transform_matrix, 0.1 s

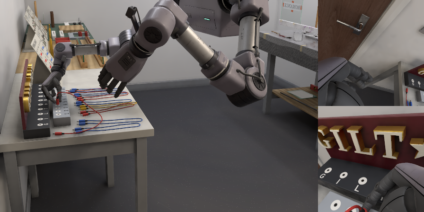R 532 -430 75, -16 67 -73, 98 -1 -22, 0, tips 12 35 125, 21 57 126, 5 44 67, -12 41 60, -27 38 55. L 498 250 369, -33 -83 -46, -84 2 55, 96, tips 15 12 123, 26 -105 124, 5 -106 125, -16 -106 122, -40 -102 103. Base. Camera 895 1269 648, -43 -84 -34, -89 45 0
right matrix: 0.155 0.976 -0.155 0.532 0.742 -0.011 0.670 -0.430 0.652 -0.219 -0.726 0.075; gripper: 0.000; thumb: 0.012 0.035 0.125; index: 0.021 0.057 0.126; middle: 0.005 0.044 0.067; ring: -0.012 0.041 0.060; little: -0.027 0.038 0.055
left matrix: 0.442 -0.836 -0.326 0.498 -0.562 0.025 -0.827 0.250 0.699 0.549 -0.459 0.369; gripper: 0.096; thumb: 0.015 0.012 0.123; index: 0.026 -0.105 0.124; middle: 0.005 -0.106 0.125; ring: -0.016 -0.106 0.122; little: -0.040 -0.102 0.103
base: 0.000 0.000 0.000

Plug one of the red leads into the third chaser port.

right matrix: 0.150 0.977 -0.150 0.534 0.730 -0.007 0.684 -0.431 0.667 -0.213 -0.714 0.069; thumb: 0.014 0.043 0.123; index: 0.020 0.049 0.123; ring: -0.012 0.041 0.059; little: -0.027 0.039 0.054
left matrix: 0.442 -0.836 -0.326 0.498 -0.562 0.025 -0.827 0.250 0.699 0.549 -0.458 0.368
